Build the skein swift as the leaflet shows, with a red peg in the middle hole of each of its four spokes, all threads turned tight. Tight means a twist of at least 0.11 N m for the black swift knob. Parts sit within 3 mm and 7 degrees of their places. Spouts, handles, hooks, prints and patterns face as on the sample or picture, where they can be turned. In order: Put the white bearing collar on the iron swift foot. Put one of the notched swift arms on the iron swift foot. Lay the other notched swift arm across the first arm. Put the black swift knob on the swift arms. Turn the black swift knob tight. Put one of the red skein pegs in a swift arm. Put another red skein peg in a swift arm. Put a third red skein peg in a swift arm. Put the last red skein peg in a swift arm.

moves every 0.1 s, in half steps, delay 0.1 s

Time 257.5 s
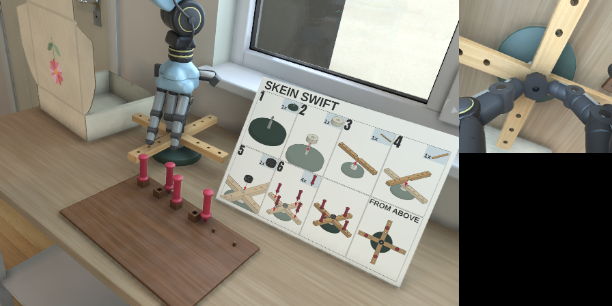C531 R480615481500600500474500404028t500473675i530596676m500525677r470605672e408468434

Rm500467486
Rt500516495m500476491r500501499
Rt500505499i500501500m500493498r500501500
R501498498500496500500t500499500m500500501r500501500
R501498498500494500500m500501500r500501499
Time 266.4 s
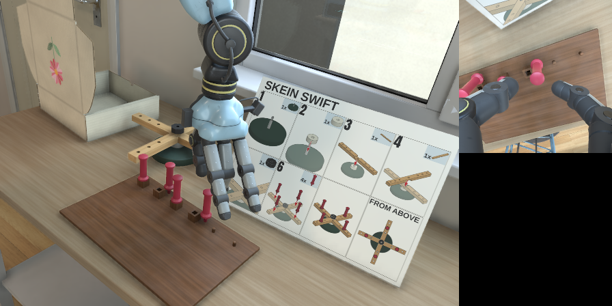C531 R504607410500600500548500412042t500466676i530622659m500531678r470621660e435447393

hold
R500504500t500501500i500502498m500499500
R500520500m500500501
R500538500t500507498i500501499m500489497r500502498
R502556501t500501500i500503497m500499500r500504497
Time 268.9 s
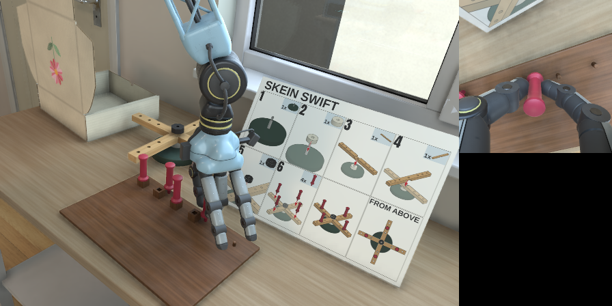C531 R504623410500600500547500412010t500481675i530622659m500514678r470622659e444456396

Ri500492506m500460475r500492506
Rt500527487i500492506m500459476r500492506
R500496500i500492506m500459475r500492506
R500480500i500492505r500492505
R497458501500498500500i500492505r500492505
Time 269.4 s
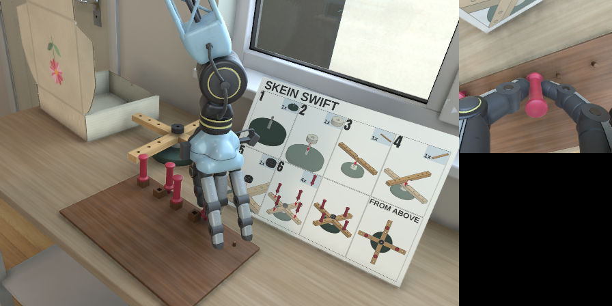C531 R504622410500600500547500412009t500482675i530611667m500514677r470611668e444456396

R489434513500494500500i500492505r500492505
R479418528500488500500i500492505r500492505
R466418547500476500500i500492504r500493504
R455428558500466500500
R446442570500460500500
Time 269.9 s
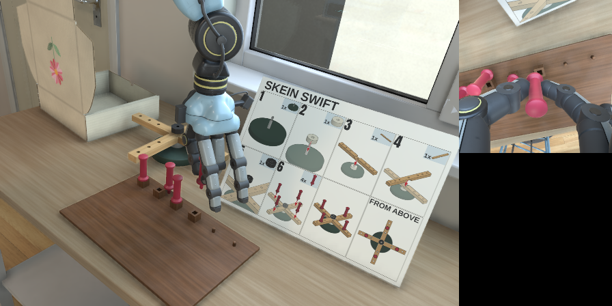C531 R499604416500600501558500418009t500482675i530599674m500514677r470600674e433446394

R443450575500460500500i500496502r500498501
R437460577499460502500
R435468578499462502500
R434478580498462499500
R435484583500460500500
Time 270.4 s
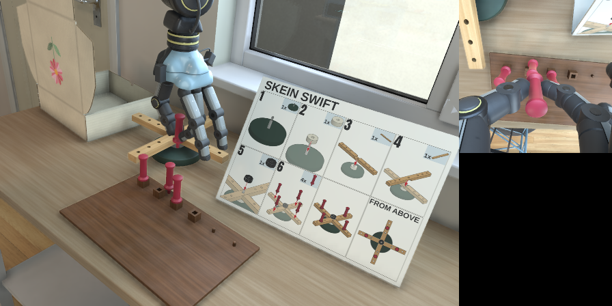C531 R482593438501600500584499446009t500482675i530594677m500514677r470598676e417439395

R438490588500460500500
R446494589500462500500
R450500595500462500500
R456504597500460500500
R463512599500460500500
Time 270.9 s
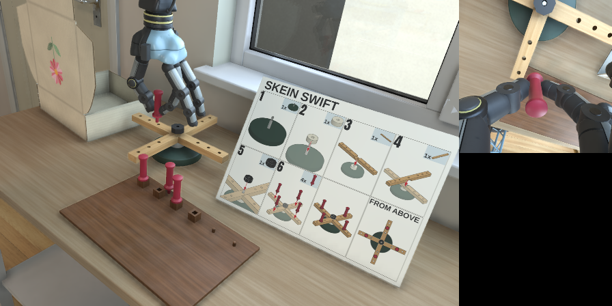C531 R469592459501600500597499475009t500482675i530594677m500514677r470598676e413440401

R467516601500460500500
R472518600500462500500
R474522599502462501500
R475530595502464501500
R478540588502468501500
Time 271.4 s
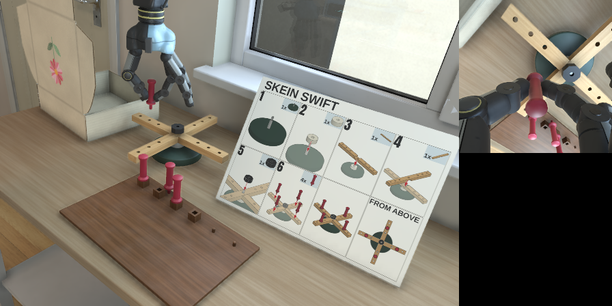C531 R461596485501600499599499511009t500482675i530594677m500514677r470598676e413449413

R484548560500480500500
R493550530500490500500
R499532508
hold
R499500497503500499500
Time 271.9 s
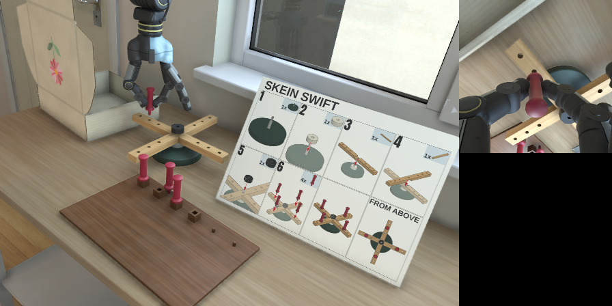C531 R459606496501600499597499524009t500482675i530594677m500514677r470598676e416459423

hold
hold
R501506498501500498500
R500512496502500494500
R499516497
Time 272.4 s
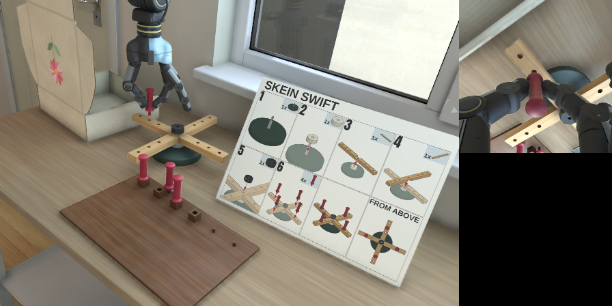C531 R459607495502600500597498524009t500482675i530594677m500514677r470598676e415459423

R498512499
R501510498
R501508498
R500510500
R500510500
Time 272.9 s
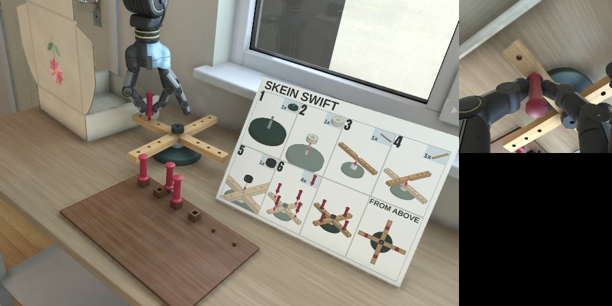C531 R459610495504600501597496524009t500482675i530594677m500514677r470598676e415460424

R500506500
hold
hold
R500508500
R500514500
R500516500
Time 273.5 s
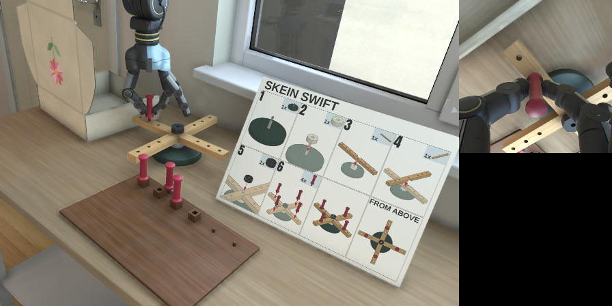C531 R459612495504600501597496524009t500482675i530594677m500514677r470598676e415461425

R498518499
R498522499
R498522499
R498518499
R498514499
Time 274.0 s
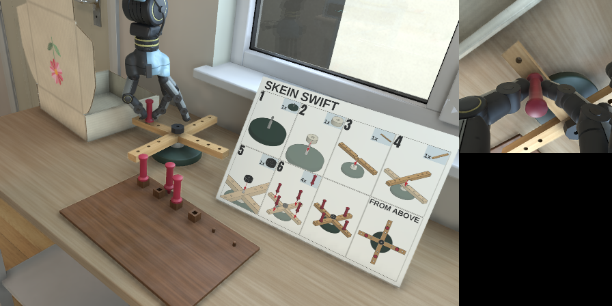C531 R458615495504600501597496524009t500482675i530594677m500514677r470598676e416463427

R498512499
hold
R501504498
R501496498
R501496498
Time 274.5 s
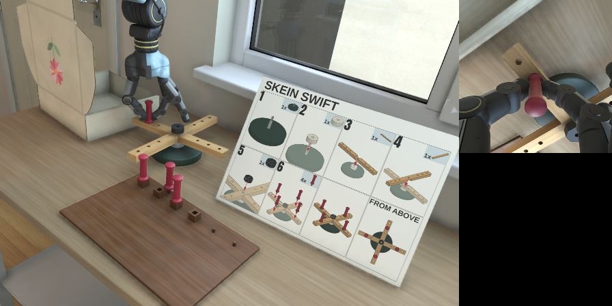C531 R458616495504600501597496524009t500482675i530594677m500514677r470598676e416463427

hold
hold
hold
Rt500513495m500477490
Rt500499500m500499500
Rm500501500
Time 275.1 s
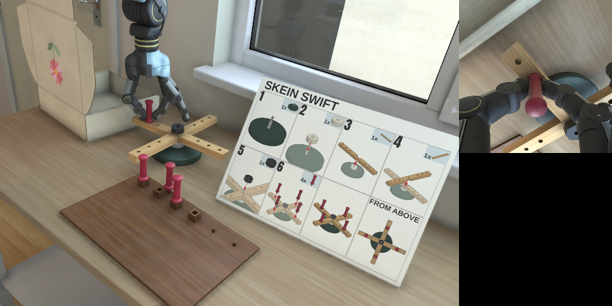C531 R458615495504600501597496524009t500482675i530594677m500515678r470598676e416463426

R500498500
Rt500500499m500500499
Rm500500499
Rt500495500i500502499m500504500r500502499
R500496500t500489501i500516491m500511500r500514492
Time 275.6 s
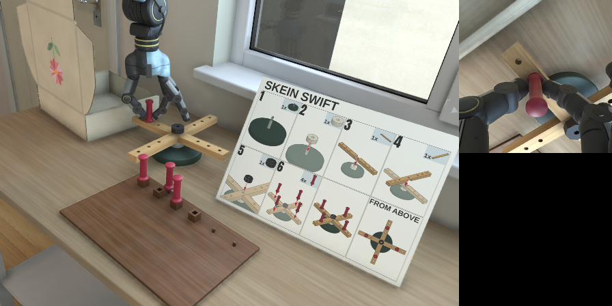C531 R458615495504600501597496524015t500479675i530594677m500518678r470598675e416463426

R500482500t500488501i500517491m500512500r500516490
R500464500t500493501i500517490m500507500r500515490
R501438498t500498500i500516489r500513490
R501420496i500513490r500512491
R503412480i500509492r500509493
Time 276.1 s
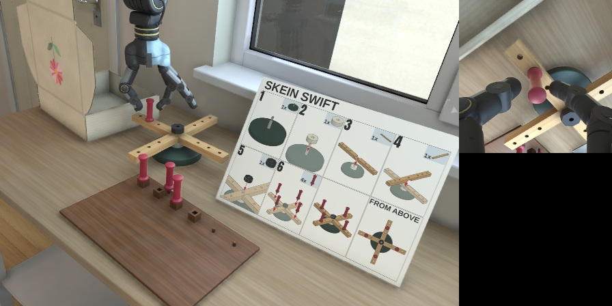C531 R459606495504600501597496524035t500470676i530618663m500528678r470617663e414459423

R505420457499496502500i500504496
R511444429499494502500i500504497
R515470407499492504500
R515490397497492503500i500504496
R516500393497490503500
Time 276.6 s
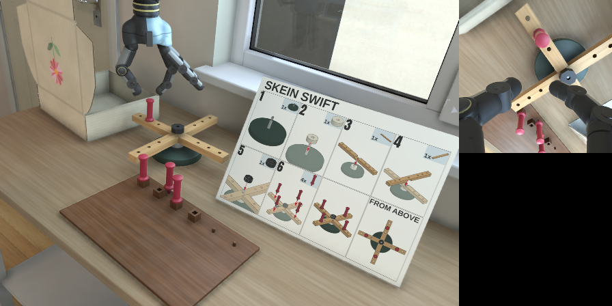C531 R461591479503600501596497528035t500470675i530624658m500528678r470624657e412446409

R514510394499490504500
R513516394499492504500
R515522397499492502500
R514526399499492502500
R514536405497492503500
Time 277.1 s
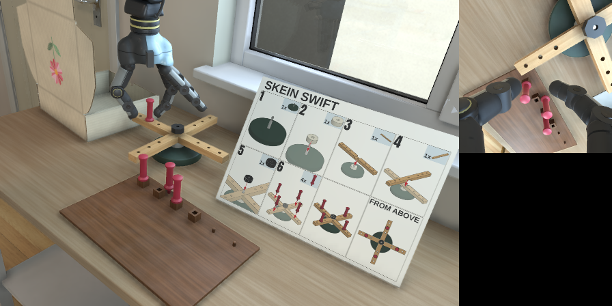C531 R464595452501600501593499536035t500470675i530625657m500528678r470624657e416438396

R512542415497492503500
R507548445
R503546474500498500500
R501530492
hold
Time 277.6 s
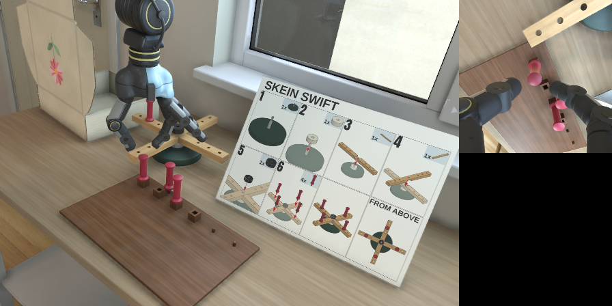C531 R466606437499600500592501540035t500470675i530625657m500528678r470624657e424440392

hold
hold
R501518498
R500538496
R500558496
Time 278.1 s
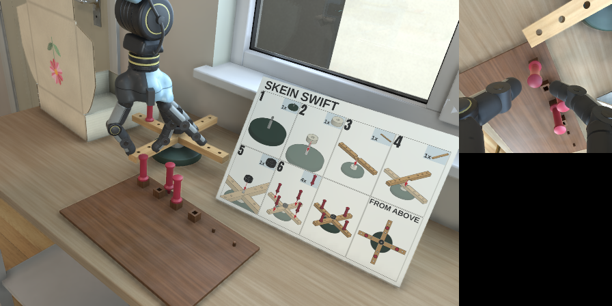C531 R466609437500600500592500540035t500470675i530625657m500528678r470624657e424441393

R501562498
R500556500
R500544500
R500524500
hold
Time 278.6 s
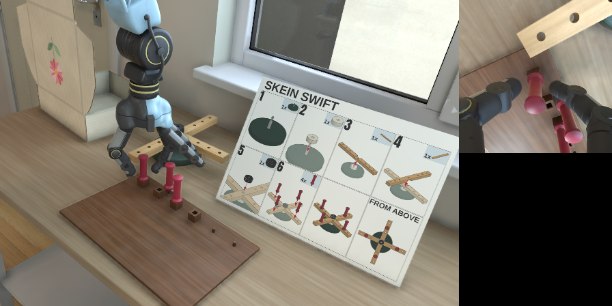C531 R466622436500600499592501540035t500470675i530625657m500528678r470624657e432450401

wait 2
Rm500499500
R498500499t500504500m500496500
hold
Rm500496500
Rt500504500m500496500
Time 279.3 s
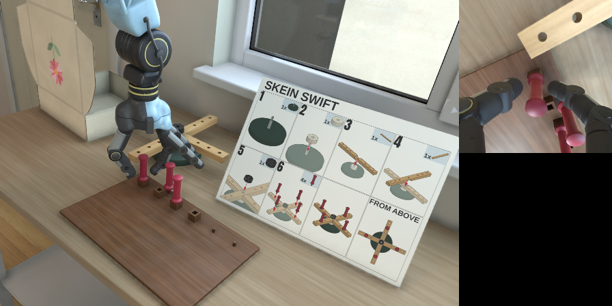C531 R466622436500600500592500540030t500472675i530625657m500525678r470624657e432450401

Rt500504500m500496500
Rm500496500
Rt500504500m500496500
Rt500504500m500496500
Rm500496500
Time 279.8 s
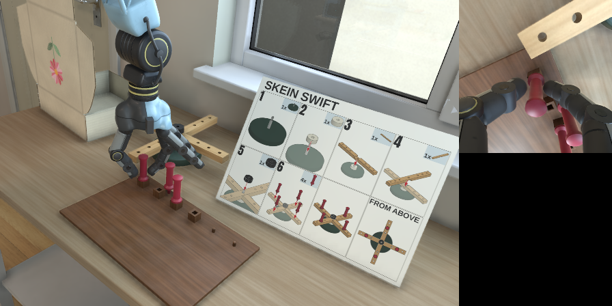C531 R466622436500600500592500540019t500477675i530625657m500520678r470624657e432450401

Rt500504500m500496500
Rm500496500
Rt500504499i500499501m500493497
Rt500514494i500494505m500477489r500497503
Rt500524488i500493506m500463479r500493506
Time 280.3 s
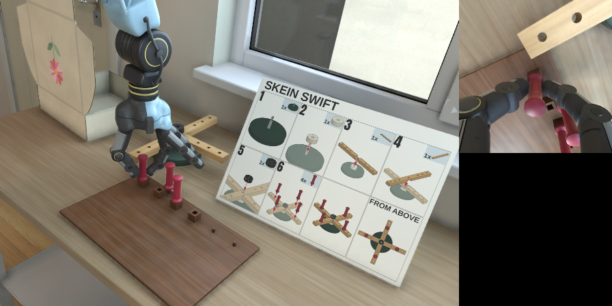C531 R466622436500600500592500540013t500480676i530625657m500516678r470624657e432450401

R501500498t500526486i500492506m500461476r500491508
Rt500526487i500492506m500460477r500492506
Ri500492506r500491506
Ri500492505r500494504
R500500500i500492505r500498501
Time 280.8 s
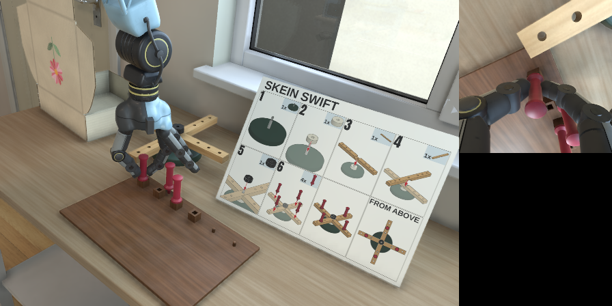C531 R466622436500600500592500540009t500483674i530614666m500515677r470610669e432450401

Ri500492505
Ri500492505r500503498
Ri500492505
R500496500i500491504
R500482500
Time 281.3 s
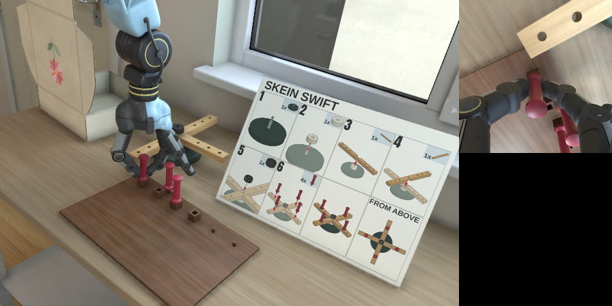C531 R466622436500600500592500540009t500483674i530600674m500515677r470604673e432450401

R501462503500502500500
R507440515500506500500e477470475
R515430535500512500500
R527436561498522499500
R536448582498530499500
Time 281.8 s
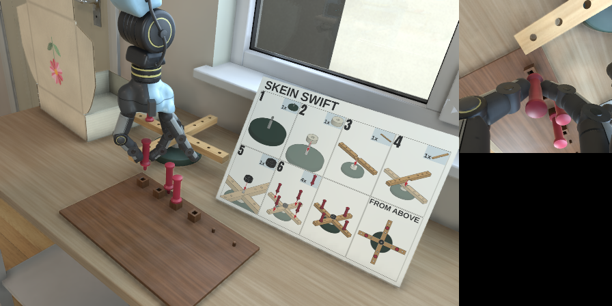C531 R468610441500600500594500534009t500483674i530595676m500515677r470604673e426444397

R542460594498534499500
R543466597498534499500
R543472597499534497500
R542476601501534498500
R544482599501534498500
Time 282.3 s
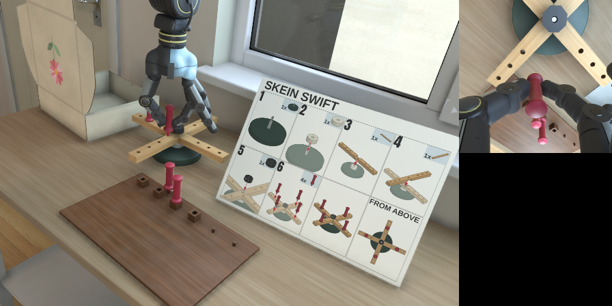C531 R478601463500600498600500508009t500483674i530595676m500515677r470604673e423449406

R544488599501534498500
R544496601501534496500
R544502599501534496500
R541514596501532496500
R538526587501528498500
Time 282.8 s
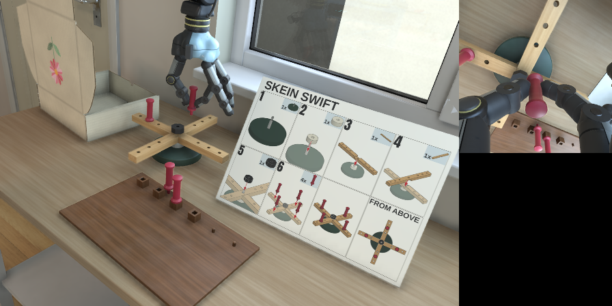C531 R489598488501600498597499477009t500483674i530595676m500515677r470604673e424463422

R525538560501516498500
R515544529501508498500
R504530508
hold
hold
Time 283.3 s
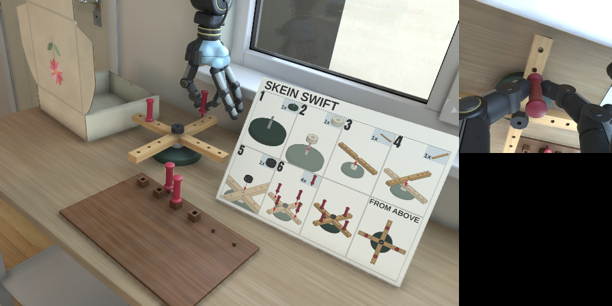C531 R495606502501600497593498463009t500483674i530595676m500515677r470604673e428478432

hold
R500506500501500498500
R500510500
R500512500501500498500
R500510500
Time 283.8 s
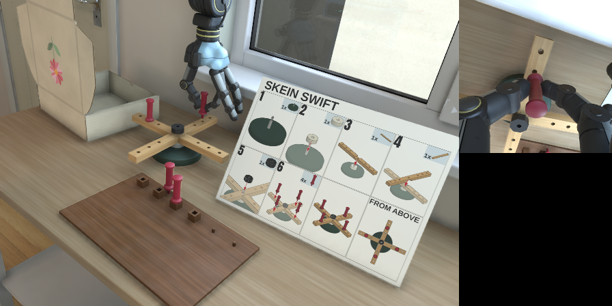C531 R495607502502600498593497463009t500483674i530595676m500515677r470604673e427477432

R500510500
R500510500
R500510500
R498510499
hold
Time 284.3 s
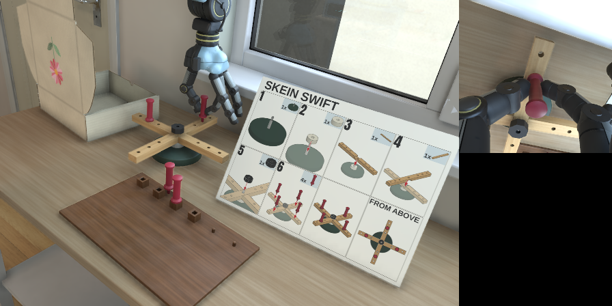C531 R495610502503600498593497463009t500483674i530595676m500515677r470604673e428479433

R501502498
hold
hold
hold
R500506500
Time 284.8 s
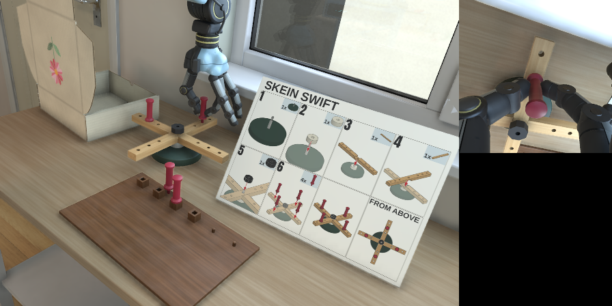C531 R495611502503600498593497463009t500483674i530595676m500515677r470604673e428479433

R500512500
R500516500
R500518500
R502522501
R501522503
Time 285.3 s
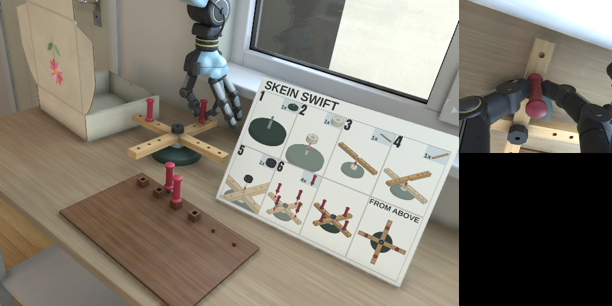C531 R495614502503600498593497463009t500483674i530595676m500515677r470604673e428481433

R500520500
R500516500
R500512500
hold
R499504497
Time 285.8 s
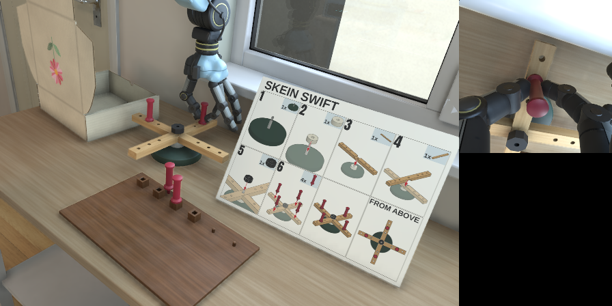C531 R495615502503600498593497463009t500483674i530595676m500515677r470604673e429482434

R498496495
R500496496
R499496497
hold
hold
R500500500500498500500t500513495m500478490r500502499
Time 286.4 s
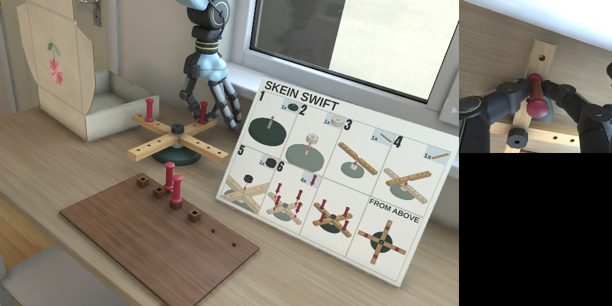C531 R495615502503600498593497463009t500483674i530595676m500515677r470604673e428481434

Rt500499500m500499500r500501500
Rm500501500
Rr500499500
Rt500500499m500500499
R501498498t500499500i500502499m500500499r500502499
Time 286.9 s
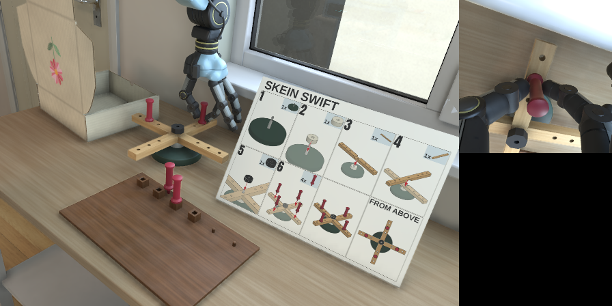C531 R495615502503600498593497464013t500481674i530595676m500517678r470602674e428481434

Rt500495500i500504498m500505500r500506496
R499496497t500489501i500516492m500511500r500516490
R494488487t500489501i500520489r500512492
R488474474t500493501i500516490m500506500r500517488
R481452459t500498501i500514490m500502501r500510493
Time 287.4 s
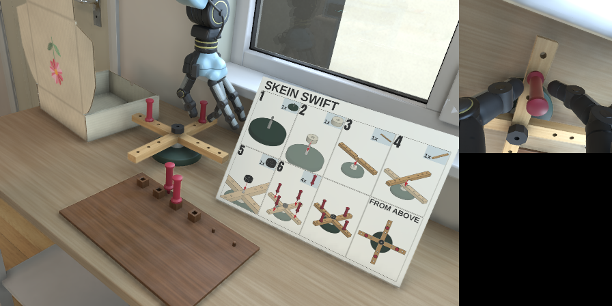C531 R494612499503600498593497464034t500471675i530614666m500527677r470612667e427478432

R475438446i500510492
R468436431r500505495
R465444417i500503497r500507494
R462460407i500504496
R462476401499496502500
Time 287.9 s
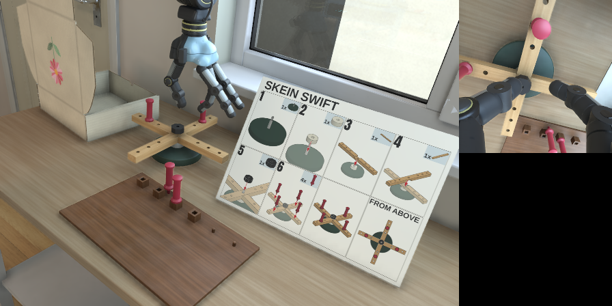C531 R487599483503600499593496464034t500471676i530621660m500528678r470623659e421461422

R463488397499492504500r500501499
R466494396499490504500
R473496394499490504500
R477498394501490503500
R490498390501488503500
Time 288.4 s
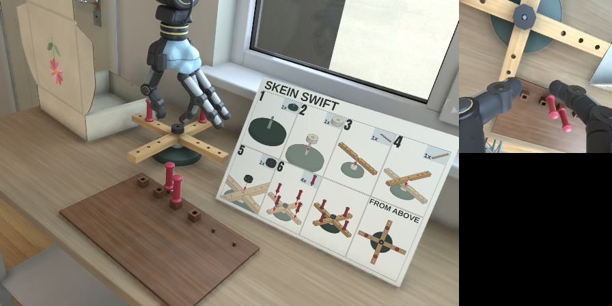C531 R478597457502600499596498471034t500471676i530622660m500528678r470625657e417446407

R500500389499488504500
R516502393499490504500
R529508398500492504500
R540518404499494502500
R543530418
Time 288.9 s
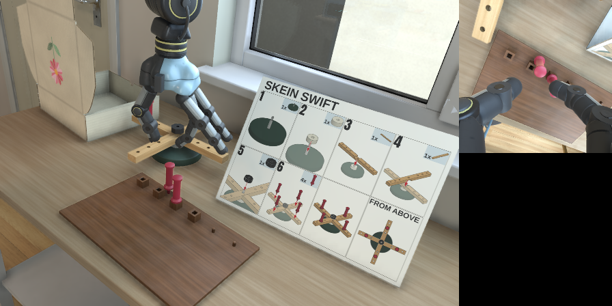C531 R481598430499600500598501480034t500471676i530622660m500528678r470625657e421438391

R534542449
R525544473
R512530490500500500500
hold
hold
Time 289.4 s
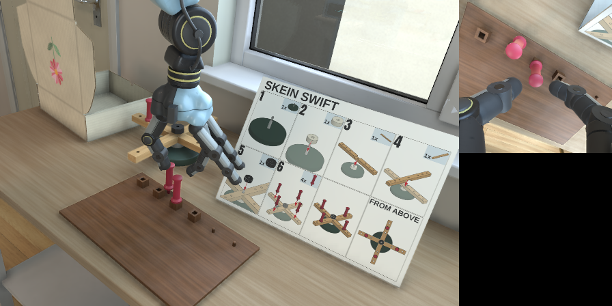C531 R487607420499600500598501481034t500471676i530622660m500528678r470625657e431442389

hold
R500518500
R501538498
R499556497
R500562500
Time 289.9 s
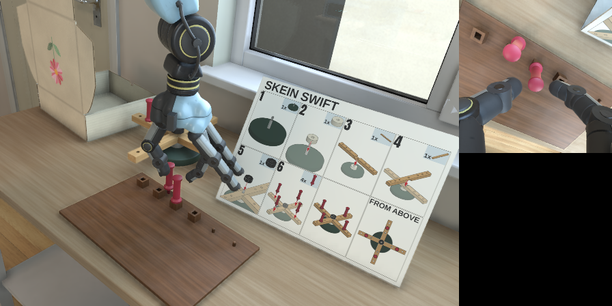C531 R487611419499600500598501480034t500471676i530622660m500528678r470625657e433444390

R498556499
R499544502
R500522500
R500508500
hold
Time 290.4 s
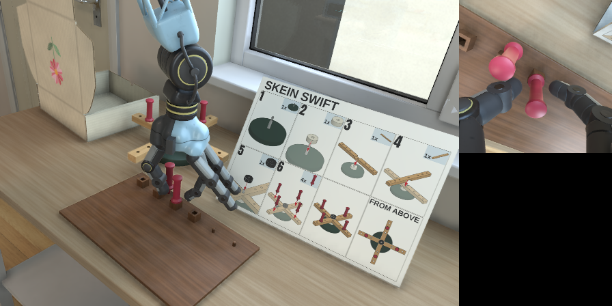C531 R487622420499600500598501480034t500471676i530622660m500528678r470625657e440452395

hold
R501500498t500504500i500503497m500496500
R501500496500502500500t500505500m500494500
Rt500505500
R501500498500500500500t500505500m500494500
Rt500505500m500494500
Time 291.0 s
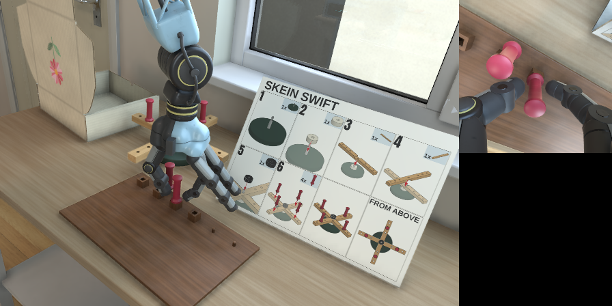C531 R488622419500600500598500480024t500475676i530621661m500523678r470625657e440452395

Rt500505500m500494500
Rt500505500m500494500
Rt500505500m500494500
Rt500501500m500498499
Rt500510496i500502498m500483492r500496503
